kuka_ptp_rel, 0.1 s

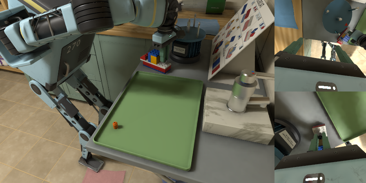R joints 138 0 -107 77 112 -78 89, 510 58 64, 0 0 -100, -30 -95 0, 14. L joints 159 47 -99 88 -63 111 -135, 483 294 300, 0 0 -100, 0 -100 0, 110. Torso joints 377. Camera 717 -649 475, -34 69 -63, 91 40 -5

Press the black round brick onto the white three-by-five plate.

R: PTP_REL {A1 0.27, A2 -0.17, A3 -0.95, A4 0.05, A5 0.59, A6 0.84, A7 -0.22}
R: GRIP(0.0)
